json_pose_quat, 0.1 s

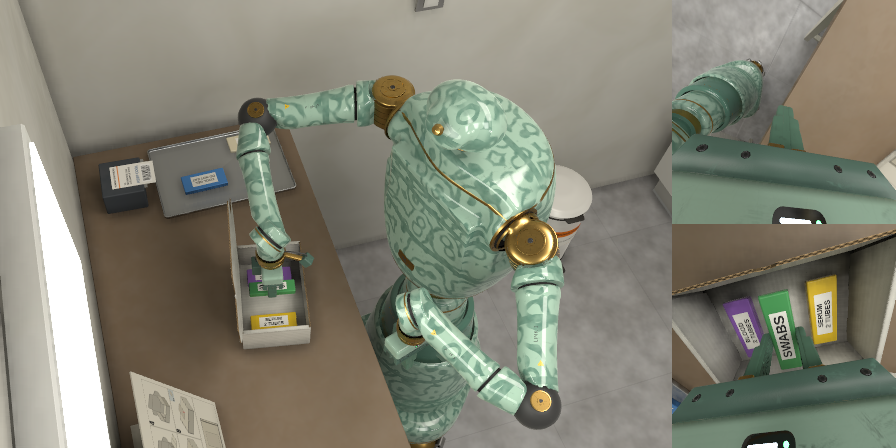R 446 -142 79, 0 0 -100, 45 89 0, 33. L 318 223 150, 1 9 -100, 100 0 1, 0. Base. Camera 936 701 1705, -36 -46 -81, -83 56 5
{"right": {"position": [0.446, -0.142, 0.079], "rotation": [0.001, 0.233, 0.973, 0.001], "gripper": 0.033}, "left": {"position": [0.318, 0.223, 0.150], "rotation": [0.028, -0.706, -0.707, -0.035], "gripper": 0.000}, "base": [0.000, 0.000, 0.000]}

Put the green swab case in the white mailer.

{"right": {"position": [0.447, -0.142, 0.034], "rotation": [0.004, 0.233, 0.973, 0.002], "gripper": 0.027}, "left": {"rotation": [0.028, -0.706, -0.707, -0.034]}}
